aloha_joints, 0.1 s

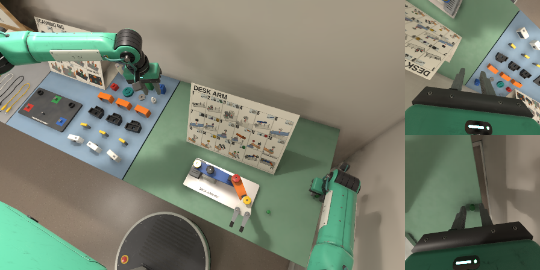R joints 38 46 -54 46 -111 63 -5, 586 -581 23, 0 1 -100, -2 -100 -1, 32. L joints 84 29 -96 90 -95 81 -96, 624 115 321, 0 0 -100, -39 92 0, 37. Torso joints 868. Base. Camera 291 -330 968, 34 27 -90, 43 -90 -11
[1.470, 0.511, -1.674, 1.572, -1.661, 1.414, -1.671, 0.33, 0.667, 0.802, -0.949, 0.796, -1.933, 1.095, -0.094, 0.29, 0.868, 0.000, 0.000, 0.000]

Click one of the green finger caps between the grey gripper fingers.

[1.470, 0.511, -1.674, 1.573, -1.661, 1.414, -1.671, 0.33, 0.665, 0.788, -0.954, 0.773, -1.940, 1.078, -0.097, 0.29, 0.868, 0.000, 0.000, 0.000]
